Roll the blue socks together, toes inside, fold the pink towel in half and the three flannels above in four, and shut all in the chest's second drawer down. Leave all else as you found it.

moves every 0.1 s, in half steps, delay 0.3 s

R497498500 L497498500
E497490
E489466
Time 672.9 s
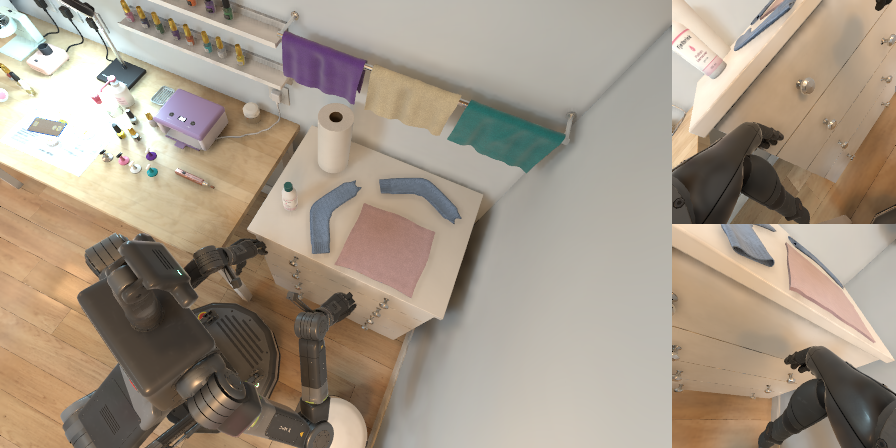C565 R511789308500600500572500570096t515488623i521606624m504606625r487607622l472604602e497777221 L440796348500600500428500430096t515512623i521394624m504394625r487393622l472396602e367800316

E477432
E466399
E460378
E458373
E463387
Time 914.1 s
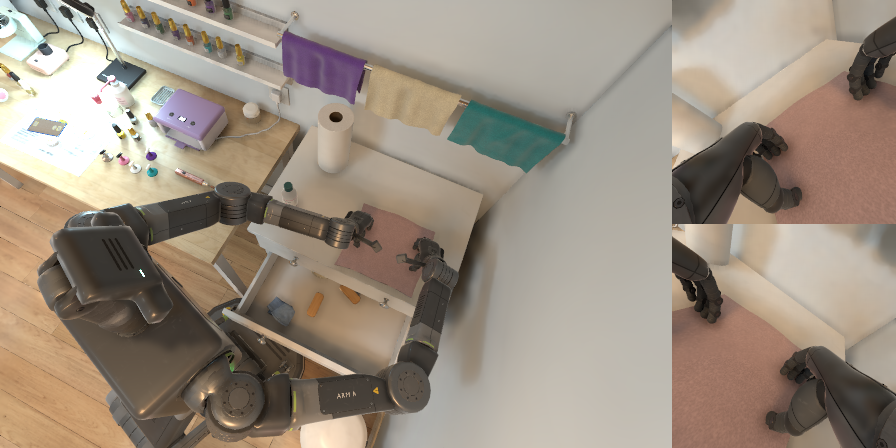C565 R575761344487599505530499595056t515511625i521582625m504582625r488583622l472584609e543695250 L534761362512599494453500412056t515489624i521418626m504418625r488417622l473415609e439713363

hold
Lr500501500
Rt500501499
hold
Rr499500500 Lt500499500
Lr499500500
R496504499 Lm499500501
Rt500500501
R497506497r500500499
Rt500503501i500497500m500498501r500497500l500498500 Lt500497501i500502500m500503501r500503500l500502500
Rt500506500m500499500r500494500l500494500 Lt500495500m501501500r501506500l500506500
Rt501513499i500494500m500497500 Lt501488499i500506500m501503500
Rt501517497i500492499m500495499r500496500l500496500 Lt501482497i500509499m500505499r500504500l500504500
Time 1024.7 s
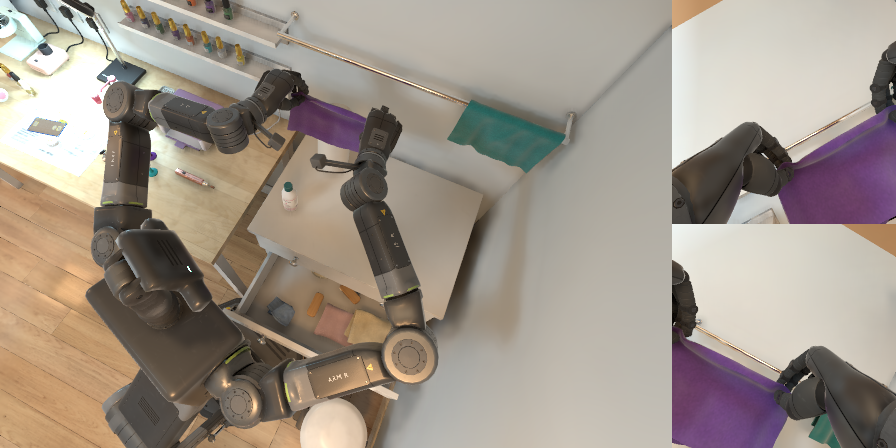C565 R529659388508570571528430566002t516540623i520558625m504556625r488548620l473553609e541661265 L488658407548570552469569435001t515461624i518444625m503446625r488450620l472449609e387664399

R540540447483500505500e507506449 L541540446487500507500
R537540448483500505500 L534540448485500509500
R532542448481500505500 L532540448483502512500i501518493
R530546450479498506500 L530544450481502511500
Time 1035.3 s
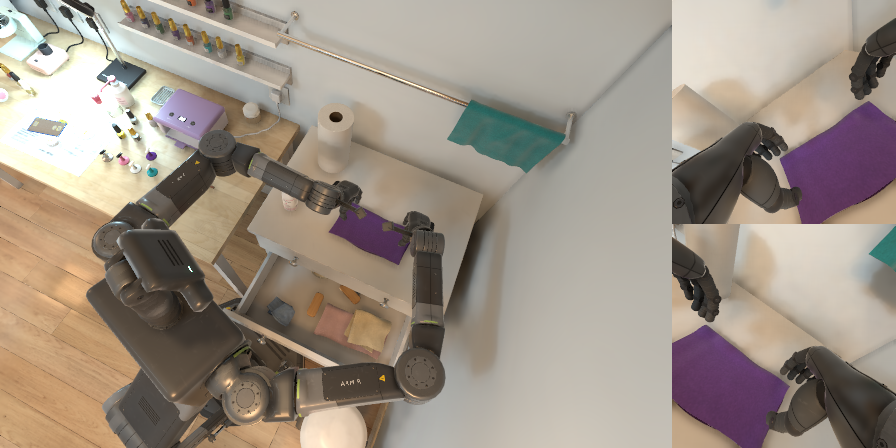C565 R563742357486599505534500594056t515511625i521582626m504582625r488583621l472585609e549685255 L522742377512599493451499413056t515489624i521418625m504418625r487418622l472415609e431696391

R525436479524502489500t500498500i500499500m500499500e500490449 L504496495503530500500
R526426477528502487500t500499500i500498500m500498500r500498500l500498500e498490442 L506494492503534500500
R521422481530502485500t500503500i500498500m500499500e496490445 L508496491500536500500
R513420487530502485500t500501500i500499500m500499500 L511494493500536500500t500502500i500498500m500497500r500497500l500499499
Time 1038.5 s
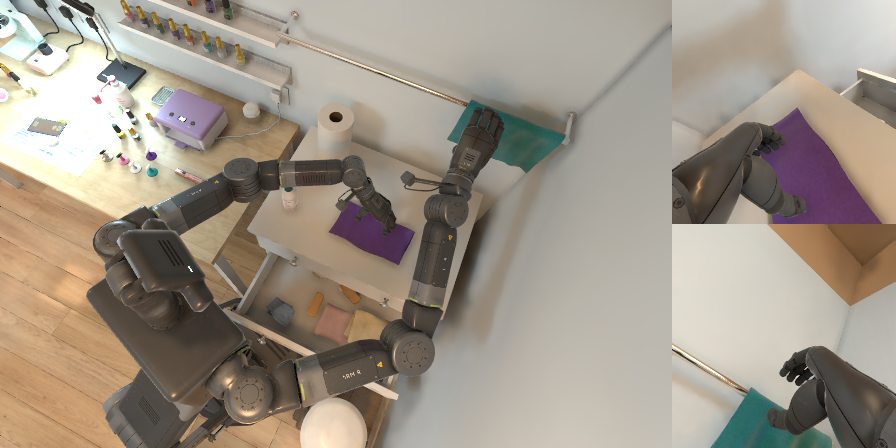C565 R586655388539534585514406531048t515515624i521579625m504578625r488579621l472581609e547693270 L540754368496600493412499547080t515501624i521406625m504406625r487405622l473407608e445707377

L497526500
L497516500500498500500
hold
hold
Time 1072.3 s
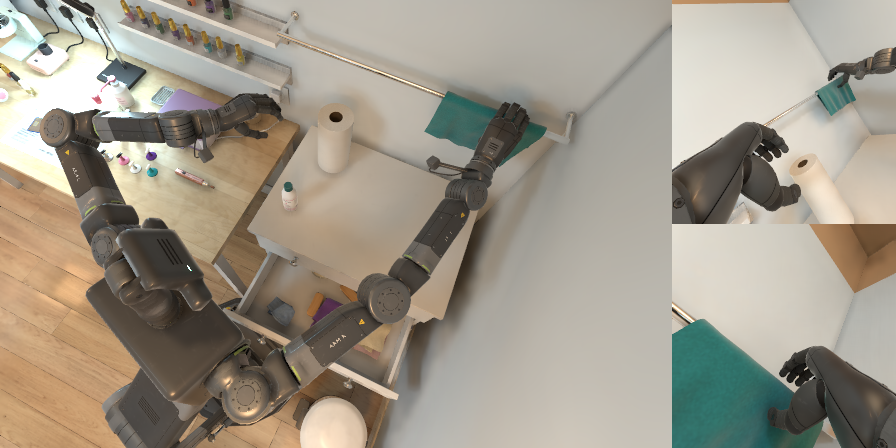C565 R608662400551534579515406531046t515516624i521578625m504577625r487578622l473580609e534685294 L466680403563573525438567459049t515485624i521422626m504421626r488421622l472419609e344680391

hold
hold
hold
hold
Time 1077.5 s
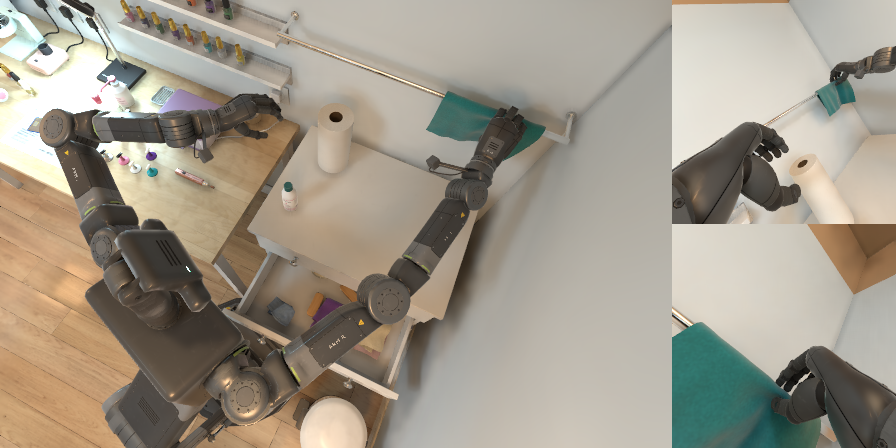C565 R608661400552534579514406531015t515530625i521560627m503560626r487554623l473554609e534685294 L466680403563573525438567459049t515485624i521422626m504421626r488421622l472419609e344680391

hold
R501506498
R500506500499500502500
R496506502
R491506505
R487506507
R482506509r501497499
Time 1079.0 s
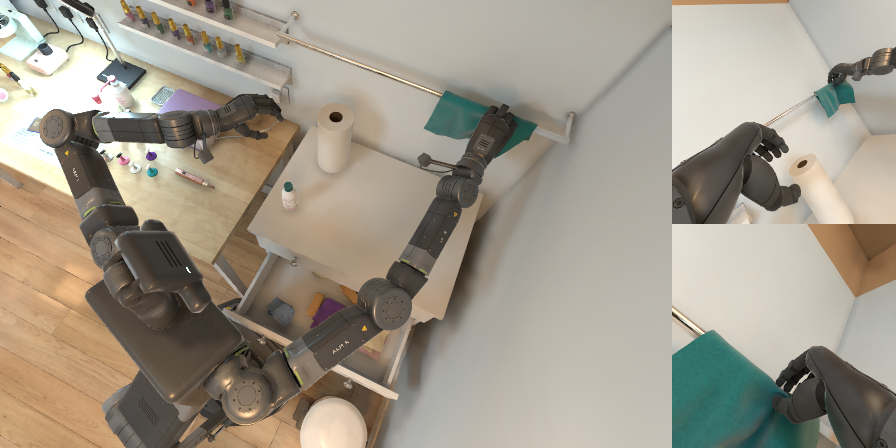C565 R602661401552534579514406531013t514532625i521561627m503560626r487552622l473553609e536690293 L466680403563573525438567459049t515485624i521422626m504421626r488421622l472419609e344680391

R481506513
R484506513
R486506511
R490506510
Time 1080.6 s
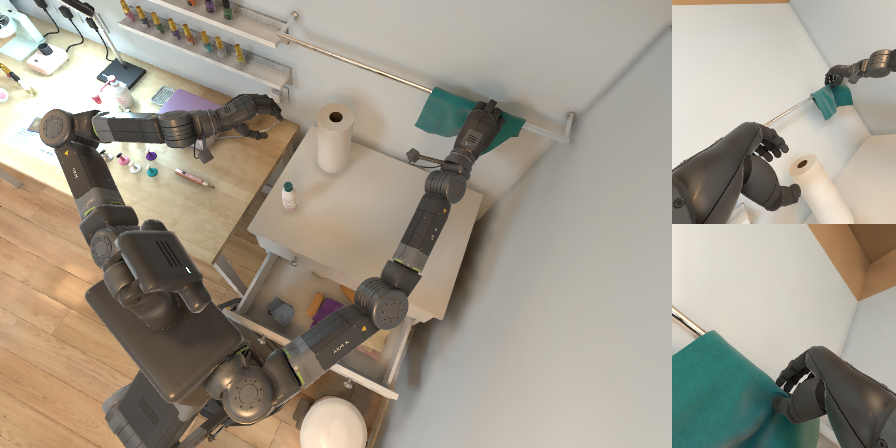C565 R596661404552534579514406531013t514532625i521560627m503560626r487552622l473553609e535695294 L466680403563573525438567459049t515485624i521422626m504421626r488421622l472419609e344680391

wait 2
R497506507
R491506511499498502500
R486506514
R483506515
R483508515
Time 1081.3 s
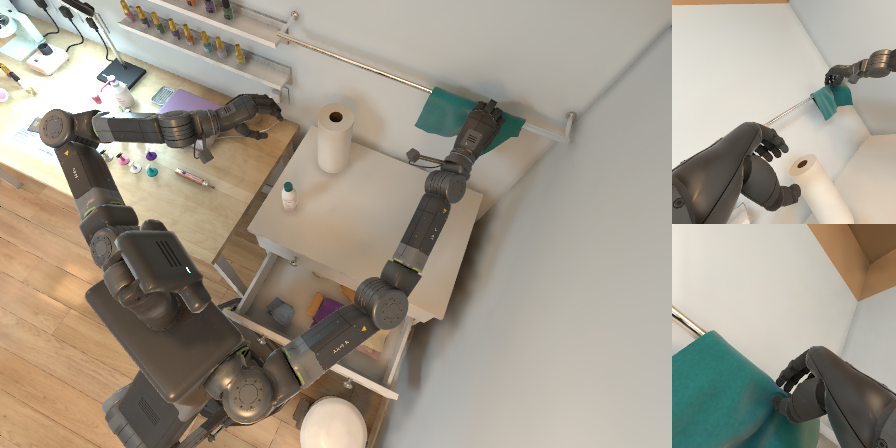C565 R596661404552534579514406531013t514532625i521560627m503560626r487552622l473553609e535695294 L466680403563573525438567459049t515485624i521422626m504421626r488421622l472419609e344680391

R483508515
R483506515 L500498500
R480506515
R480506515
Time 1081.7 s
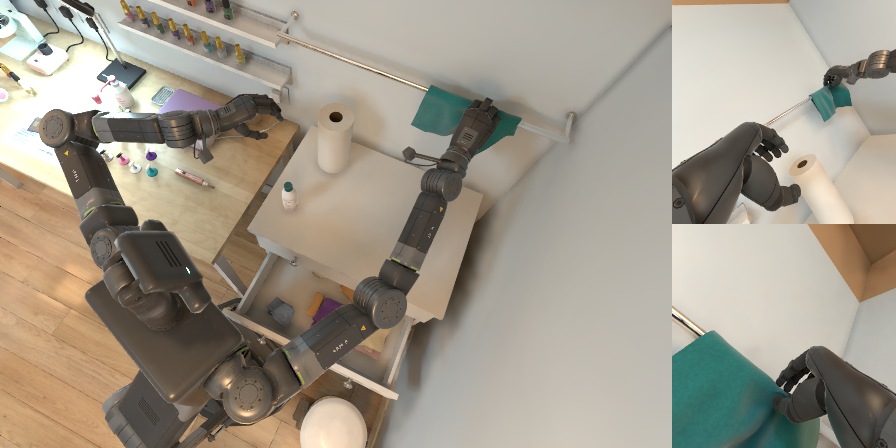C565 R593661405552534579514406531013t514532625i521560627m503560626r487552622l473553609e534696295 L466680403563573525438567459049t515485624i521422626m504421626r488421622l472419609e344680391

R479508516
R479506516e494504508
R479506516
R479506516
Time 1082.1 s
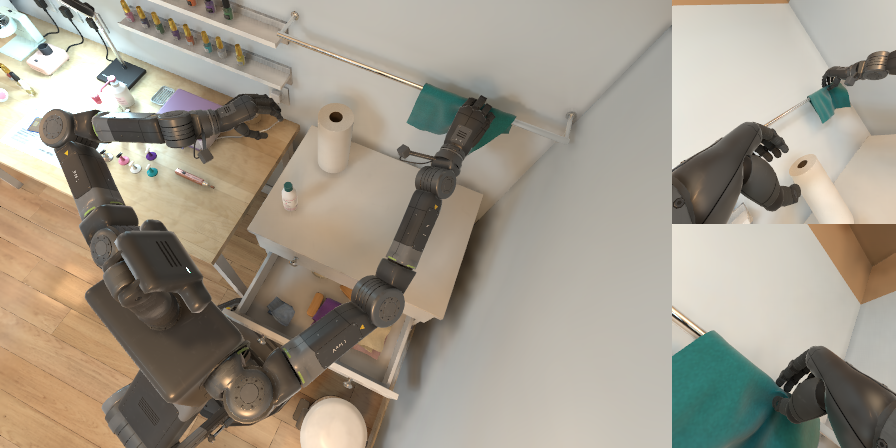C565 R590661407552534579514406531013t514532625i521560627m503560626r487552622l473553609e534698296 L466680403563573525438567459049t515485624i521422626m504421626r488421622l472419609e344680391

R479508516
R480508515
R483508515
R484506513
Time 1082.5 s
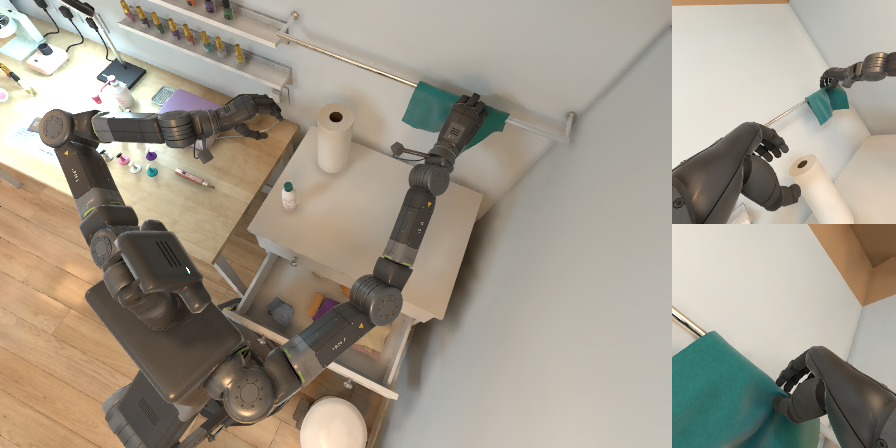C565 R586661409552534579514406531013t514532625i521560627m503560626r487552622l473553609e533699297 L466680403563573525438567459049t515485624i521422626m504421626r488421622l472419609e344680391

R487506513
R490506512
hold
hold
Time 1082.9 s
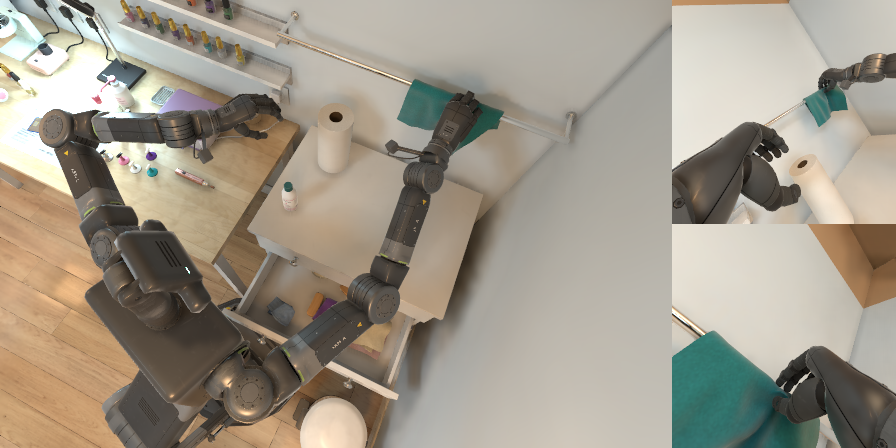C565 R583661410552534579514406531013t514532625i521560627m503560626r487552622l473553609e532700298 L466680403563573525438567459049t515485624i521422626m504421626r488421622l472419609e344680391

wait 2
R497508507
R491506508
R488506508
R485506509
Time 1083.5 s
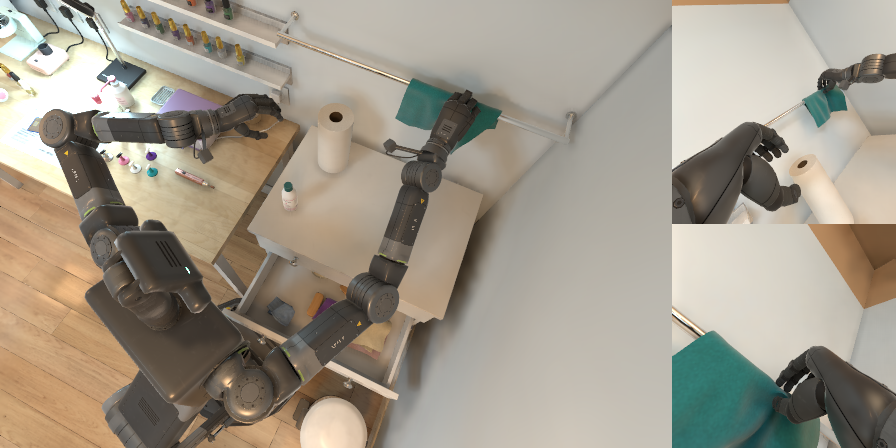C565 R582661410552534579514406531013t514532625i521560627m503560626r487552622l473553609e531701298 L466680403563573525438567459049t515485624i521422626m504421626r488421622l472419609e344680391

R485506509
R484504510
R483504512
R480504512
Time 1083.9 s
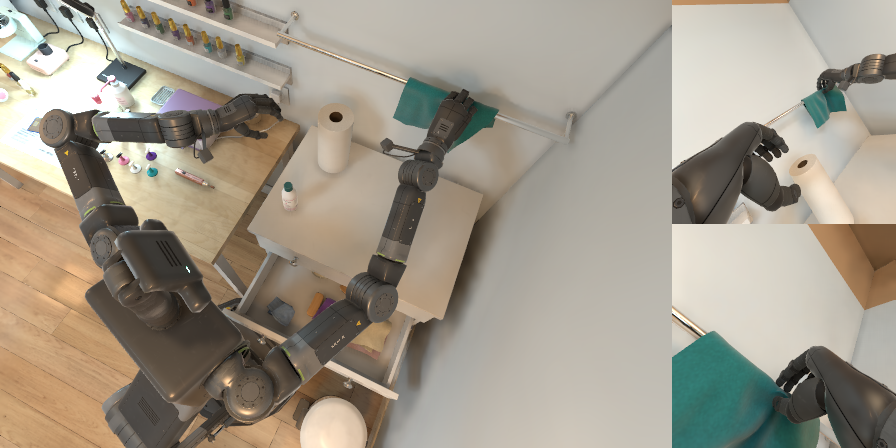C565 R580661411551534579514406531013t514532625i521560627m503560626r487552622l473553609e531702299 L466680403563573525438567459049t515485624i521422626m504421626r488421622l472419609e344680391

R479504514
R480504512
R480504512t502509498
R480504512
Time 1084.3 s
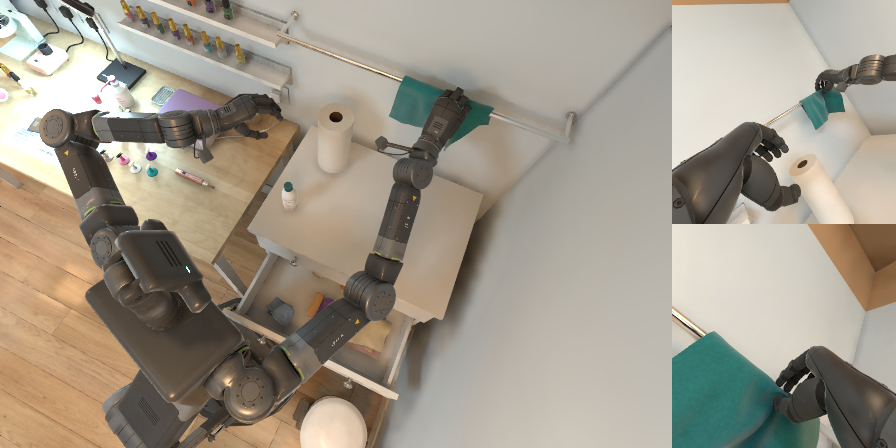C565 R577661412551534579514406531012t514533625i521560627m503560626r487552622l473553609e530703300 L466680403563573525438567459049t515485624i521422626m504421626r488421622l472419609e344680391

R480504512
R483504512i500492498
R487504510
R491504508m501496499
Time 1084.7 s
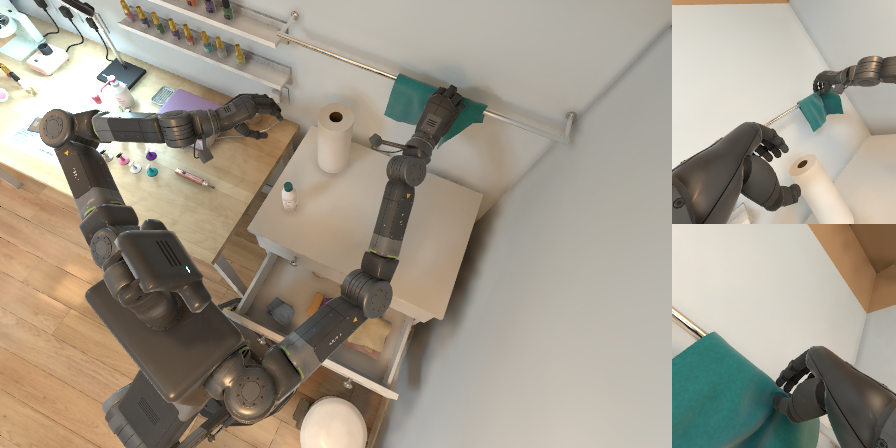C565 R573661414551534579514406531012t514533625i521560627m503560626r487552622l473553609e528704301 L466680403563573525438567459049t515485624i521422626m504421626r488421622l472419609e344680391

R492504507
R492504507t502510498
hold
Rm500496498l500499500
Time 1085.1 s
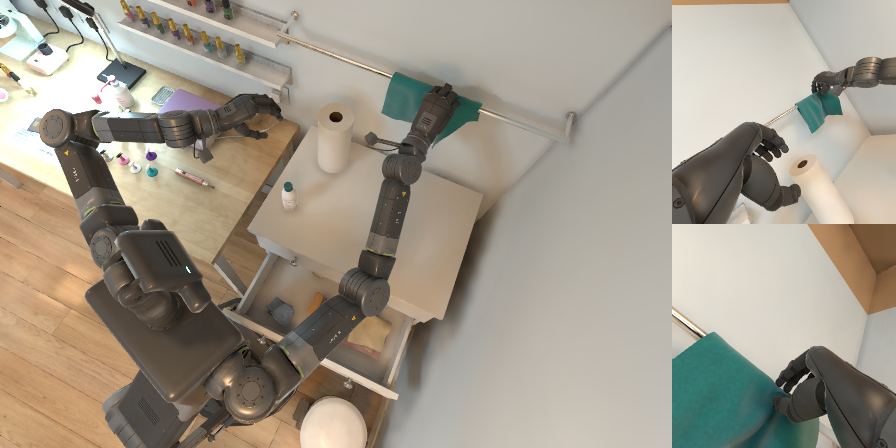C565 R571661415551534579514406531012t514533625i521560627m504559626r487552622l473553609e527705302 L466680403563573525438567459049t515485624i521422626m504421626r488421622l472419609e344680391

hold
hold
hold
hold
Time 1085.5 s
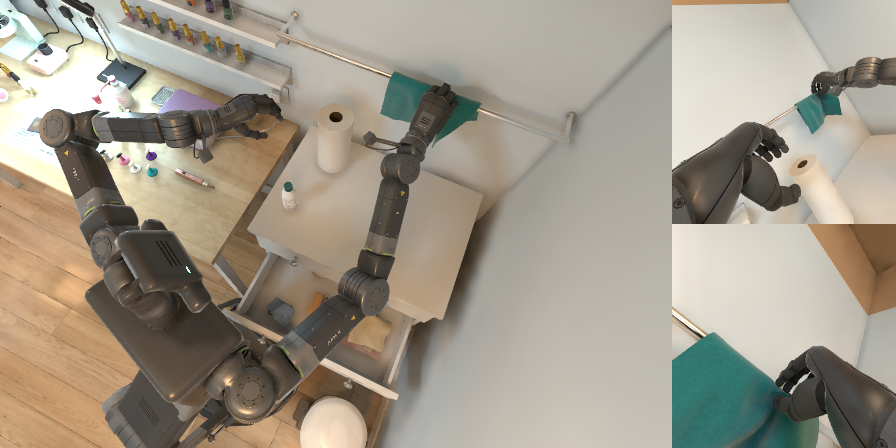C565 R570661415551534579514406531011t514533625i521560627m504559626r488551622l473553609e527705303 L466680403563573525438567459049t515485624i521422626m504421626r488421622l472419609e344680391

R501498498500500500500
hold
R500500500
R500500500
R500498497i500493498
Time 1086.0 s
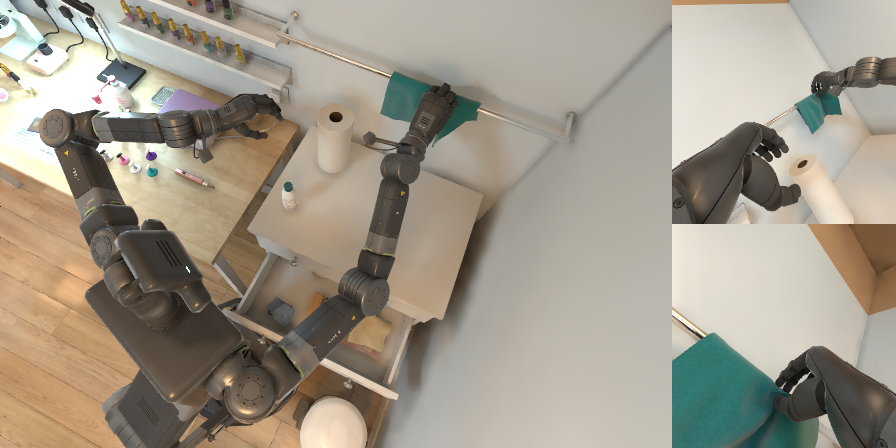C565 R570661415552534579514406531010t514533625i521559627m504558626r488551622l473552609e527705303 L466680403563573525438567459049t515485624i521422626m504421626r488421622l472419609e344680391

hold
hold
hold
hold
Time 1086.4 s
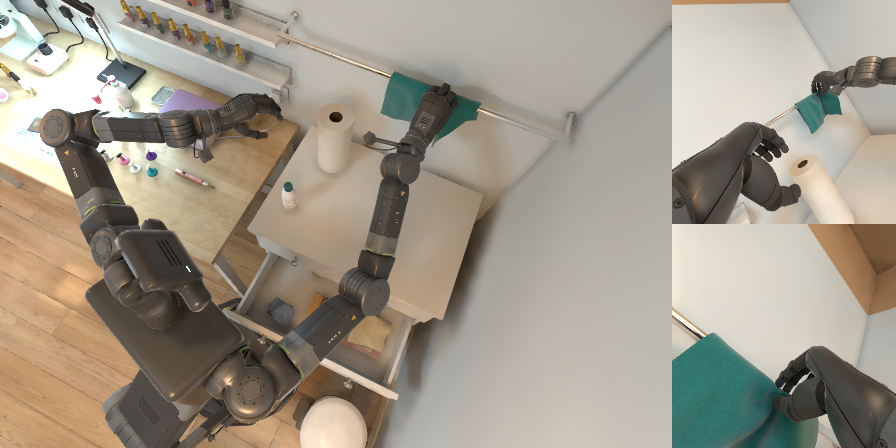C565 R570661415552534579514406531010t514533625i521558627m504558625r488551621l473552609e527705302 L466680403563573525438567459049t515485624i521422626m504421626r488421622l472419609e344680391

Rt501509498i500494498r500501500l499501500
Rt501503499i500499499m500502500r500506500l500505500
Rt501497499i500505499m500506500r500510500l499513500
Rt501495499i500507499m500508500r500507499l500511500
Rt501495499i500506499r500509500
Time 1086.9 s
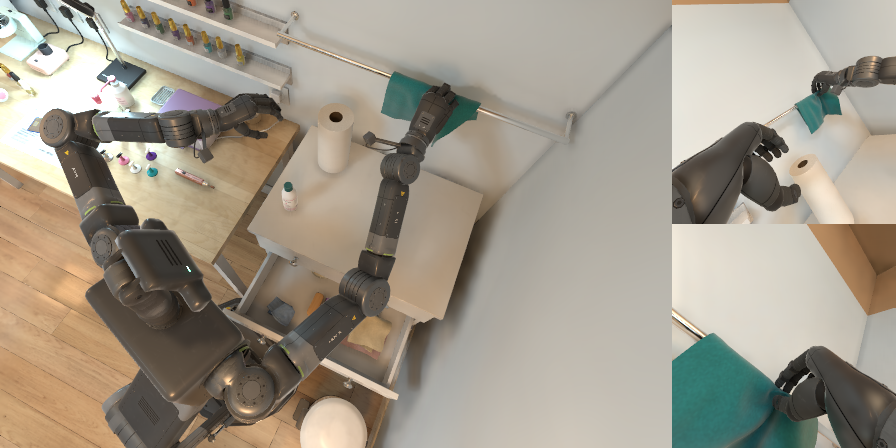C565 R570661415552534579514406532009t514533625i521558627m504557625r488551621l472552609e527705302 L466680403563573525438567459049t515485624i521422626m504421626r488421622l472419609e344680391

Rl501505500
Rt500499500
hold
Rt500495500i500505500m500505500r500506500l500506500
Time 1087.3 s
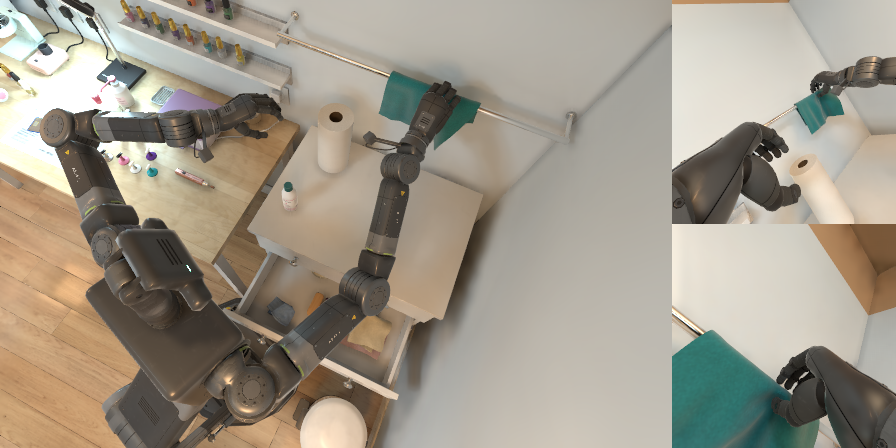C565 R570661415551534579514406532021t515529624i521565625m504565625r488561621l472564609e527705302 L466680403563573525438567459049t515485624i521422626m504421626r488421622l472419609e344680391

Rt500494500i500506500m500507500r500507500l500507500
hold
Rt500497500
hold
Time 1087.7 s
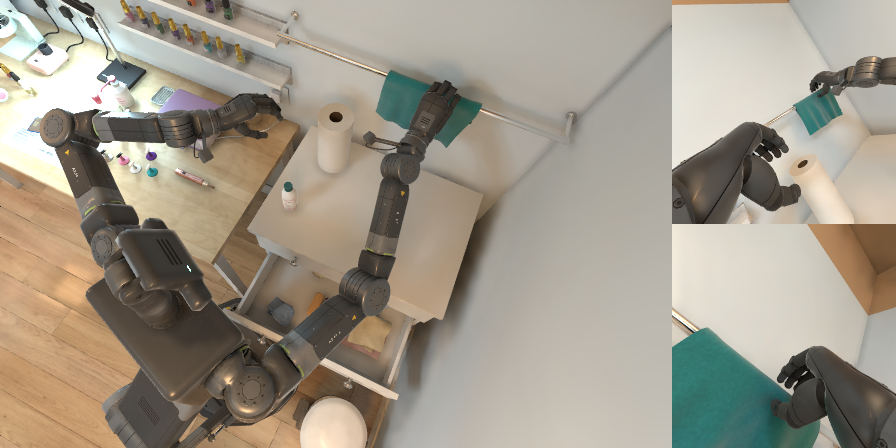C565 R570661415551534579514406532025t515527624i521567625m504567625r488567621l473569610e527705302 L466680403563573525438567459049t515485624i521422626m504421626r488421622l472419609e344680391

hold
Rt500495500i500505500m500505500r500505500l500505500
hold
Rr500504500
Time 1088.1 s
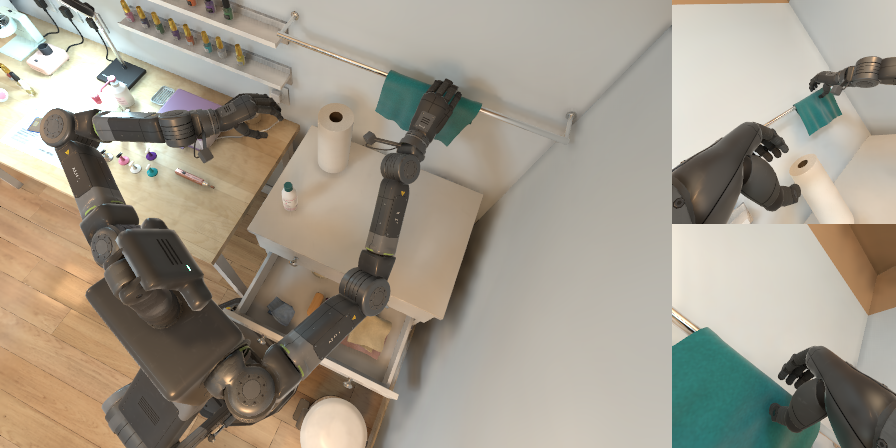C565 R570661415551534579514406532036t515522624i521572625m504573625r487573621l473574609e527705302 L466680403563573525438567459049t515485624i521422626m504421626r488421622l472419609e344680391

hold
hold
R497500495
R495500491502498501500
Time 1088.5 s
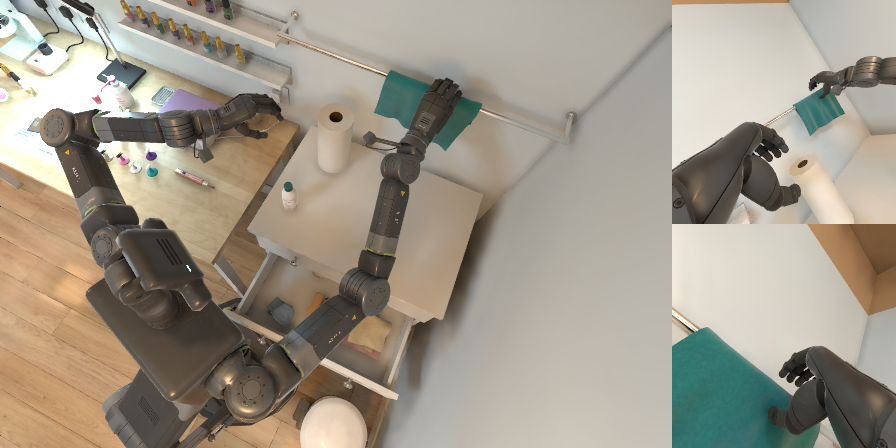C565 R570661415551534579514406532045t515517624i521576625m504577625r487577621l473579610e527705302 L466680403563573525438567459049t515485624i521422626m504421626r488421622l472419609e344680391

R493496484
R492492478
R489490476
R491490480
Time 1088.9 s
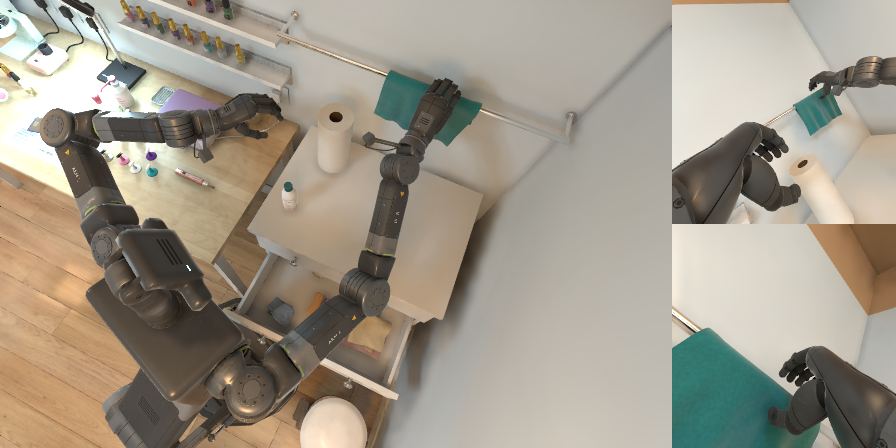C565 R570661415551534579514406531045t515517624i521577625m504578625r487578621l473579610e527706302 L466680403563573525438567459049t515485624i521422626m504421626r488421622l472419609e344680391

hold
hold
hold
hold
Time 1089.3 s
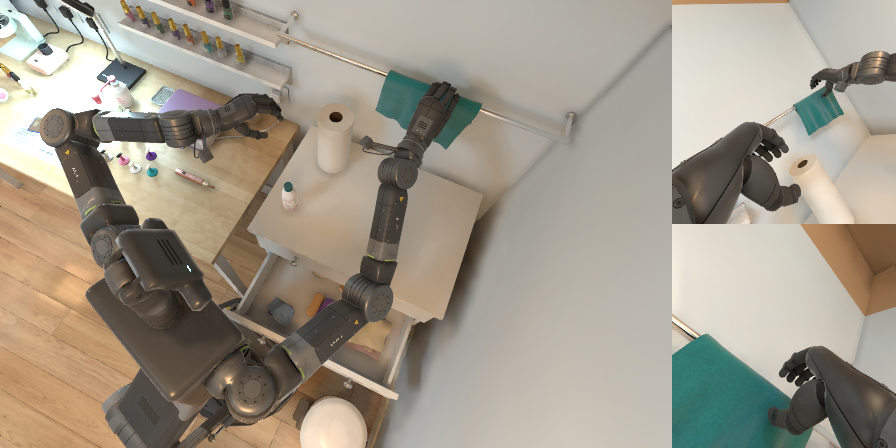C565 R568660411550534579514406531045t515517624i521577625m504578625r487578621l473579610e529708299 L466680403563573525438567459049t515485624i521422626m504421626r488421622l472419609e344680391

hold
hold
hold
hold
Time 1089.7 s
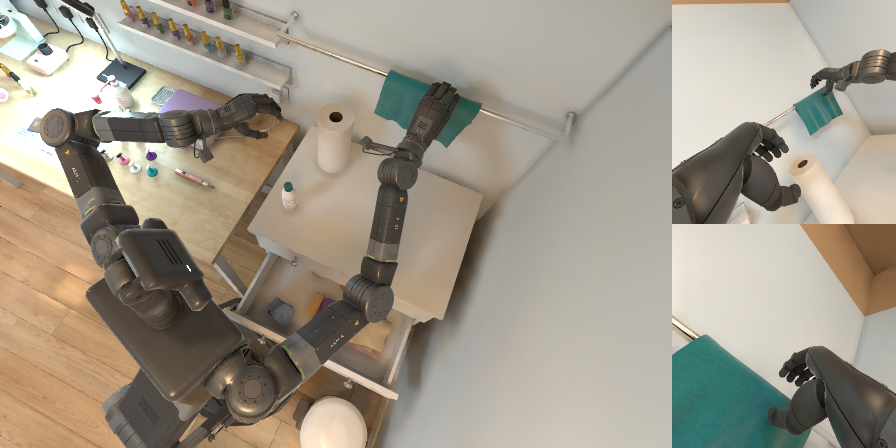C565 R568660411551534579514406531045t515517624i521577625m504578625r487578621l473579610e529708299 L466680403563573525438567459049t515485624i521422626m504421626r488421622l472419609e344680391

hold
R503498493500498500500t500502500i500498500m500497500r500498500l500499500 L508492496501498498500i500501500m500501500r500501500l500501500
R506498489499496502500t501504500i499499500m500499500r500497500l500498500 L518484497503496497500t500499500
R513498484500494503500t501509499i499497500m500498499 L534474496505494494500r500501500
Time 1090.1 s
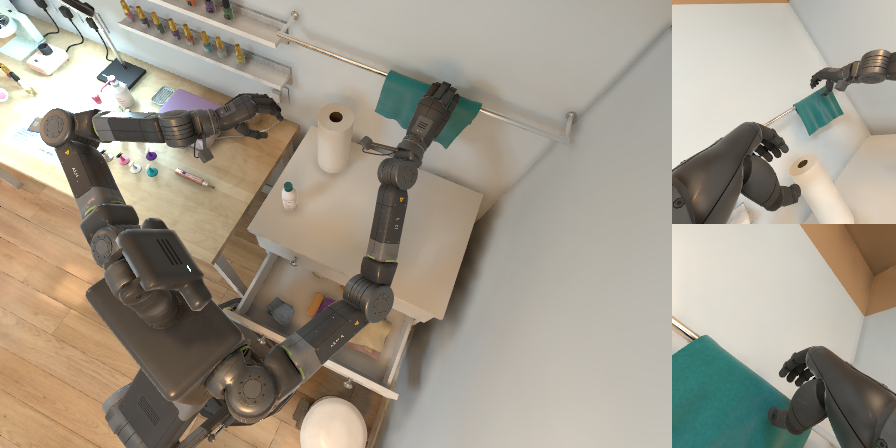C565 R568660411551534579514406531045t515517624i521577625m504578625r487578621l473579610e529708299 L466680403563573525438567459049t515485624i521422626m504421626r488421622l472419609e344680391

R515496484502492504500t500501500i500499500m500499500 L544468500506492492500
R519498482503490503500t500503500i500497500m500497500 L557462500508490491500
R521496481503486503500t499496500i501500500m500499500 L564458500509488489500
R524500480502486504500t500497500 L568458501510486488500
